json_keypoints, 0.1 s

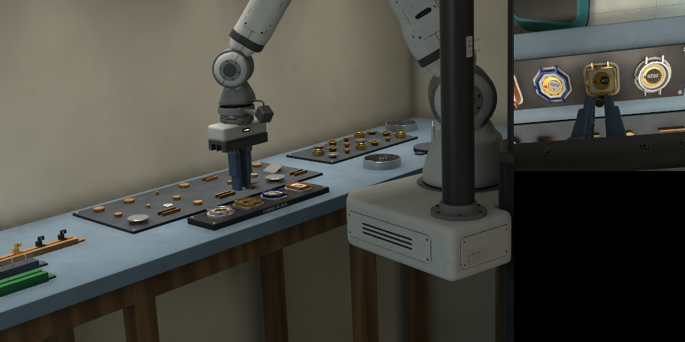R 337 308 47, 1 0 -100, -17 99 0, 12. Camera -1034 1130 454, 82 -52 -23, -54 -84 -6
{"arm": {"points": [335.9, 308.6, 167.3, 339.4, 292.7, 47.4, 333.9, 324.0, 47.2]}}

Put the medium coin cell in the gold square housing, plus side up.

{"arm": {"points": [315.8, 312.9, 160.1, 318.6, 298.2, 40.1, 313.4, 327.7, 40.1]}}
